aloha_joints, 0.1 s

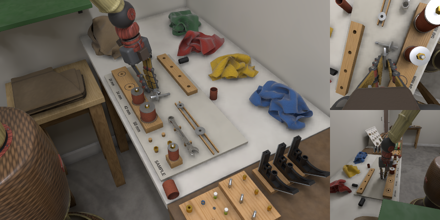R joints -16 11 46 90 -21 28 104, 574 110 39, 16 -13 -98, -93 -34 -11, 15. Torso joints 244. Base. Camera 310 -681 705, 27 67 -69, 90 -43 -7
[-0.282, 0.189, 0.795, 1.570, -0.361, 0.491, 1.820, 0.12, 0.244, 0.000, 0.000, 0.000]

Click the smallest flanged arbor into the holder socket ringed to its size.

[-0.282, 0.191, 0.801, 1.568, -0.370, 0.482, 1.828, 0.12, 0.244, 0.000, 0.000, 0.000]
